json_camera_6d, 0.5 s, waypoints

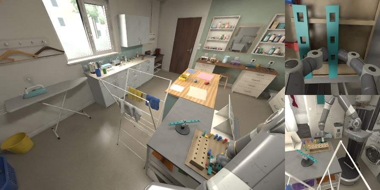R 550 535 678, 6 83 55, 80 29 -53, 14, tips 0 -19 176, 30 122 159, 0 18 178, -30 120 161. Base. Camera 1738, 0 -81 -58
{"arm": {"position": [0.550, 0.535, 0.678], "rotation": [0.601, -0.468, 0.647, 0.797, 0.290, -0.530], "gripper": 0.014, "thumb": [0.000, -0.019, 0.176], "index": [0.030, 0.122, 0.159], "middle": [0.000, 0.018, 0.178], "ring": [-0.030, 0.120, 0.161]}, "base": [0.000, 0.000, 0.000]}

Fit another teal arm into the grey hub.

{"arm": {"position": [0.550, 0.530, 0.675], "rotation": [0.601, -0.468, 0.647, 0.797, 0.290, -0.530], "gripper": 0.000, "thumb": [0.000, 0.011, 0.160], "index": [0.030, 0.107, 0.169], "middle": [0.000, -0.027, 0.150], "ring": [-0.030, 0.109, 0.169]}, "base": [0.000, 0.000, 0.000]}
